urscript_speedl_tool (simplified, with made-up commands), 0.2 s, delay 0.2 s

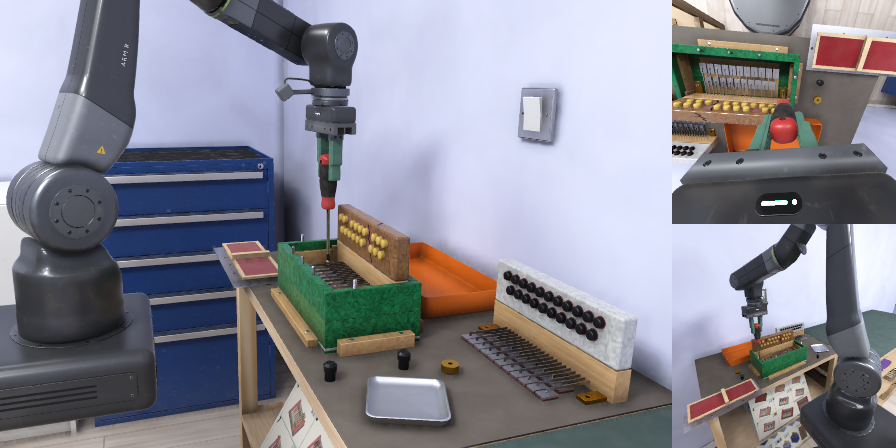R -10 158 1078, 0 100 1, -48 -1 88, 31. Base. Camera 387, 0 23 97, 100 -1 0

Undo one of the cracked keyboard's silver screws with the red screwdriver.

speedl(in_tool([0.002, 0.005, -0.027, 0.03, -0.02, 0.96]), a=5)
rq_move(255)
set_base([0.000, 0.000, 0.00])
